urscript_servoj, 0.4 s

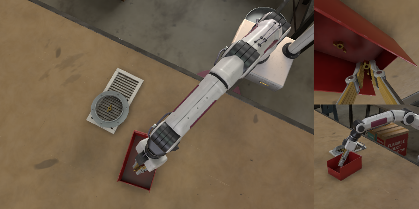R joints 17 54 46 -1 52 17, 793 -242 78, 45 -15 -88, 52 84 12, 15. Camera 751 -194 985, -23 -11 -97, -45 89 1
servoj([0.2998, 0.9359, 0.8007, -0.0150, 0.9054, 0.2891])
rq_move(229)

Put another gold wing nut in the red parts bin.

servoj([0.3000, 1.0807, 0.6448, -0.0152, 0.9157, 0.2886])
rq_move(205)
